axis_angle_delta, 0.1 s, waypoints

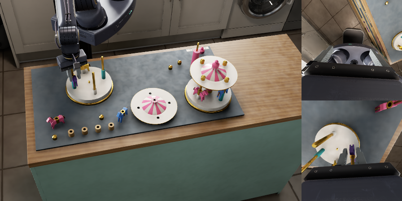R 228 -555 135, 0 0 -100, -60 -80 0, 26. L 304 54 423, 0 0 -100, 0 -100 0, 110. Base. Camera 919 -1418 1276, -24 60 -76, 90 42 6

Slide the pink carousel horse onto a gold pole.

right position: 0.0 0.0 1.5; rotation: 0.36 -0.09 -0.93 0.9
left position: 0.0 0.0 0.0; rotation: -0.73 -0.69 -0.02 0.1
base: 0.0 0.0 0.1
